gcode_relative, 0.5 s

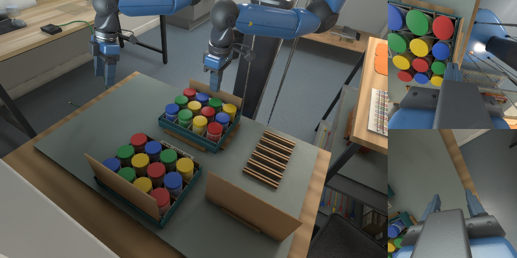R 511 -332 114, 29 -7 -95, -26 -97 -1, 63. L 341 0 111, 0 -1 -100, -100 -1 0, 2. Base. Camera 899 249 546, -59 -34 -73, -53 85 4

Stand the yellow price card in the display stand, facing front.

T2 G91 G1 X1.1 Y0.3 Z-20.1 A0.0 B-0.4 C0.0 S0.0
